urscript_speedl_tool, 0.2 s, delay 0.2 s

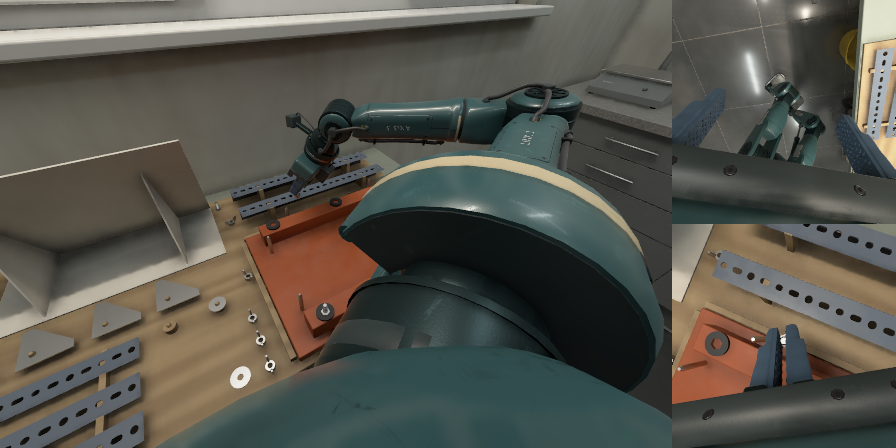R -94 364 518, -47 85 22, 42 0 91, 6. L -399 191 -275, -1 100 1, -15 -1 99, 110. Base. Head -60 43. Camera 480, 0 68 73, 100 0 0

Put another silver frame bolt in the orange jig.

speedl(in_tool([-0.147, 0.098, -0.095, -0.25, -0.02, 0.36]), a=5) # right
rq_move(255) # right
speedl(in_tool([0.000, 0.000, 0.000, 0.00, 0.00, 0.00]), a=5) # left
rq_move(0) # left
set_base([0.000, 0.000, 0.00])
set_head([0.00, 0.00])
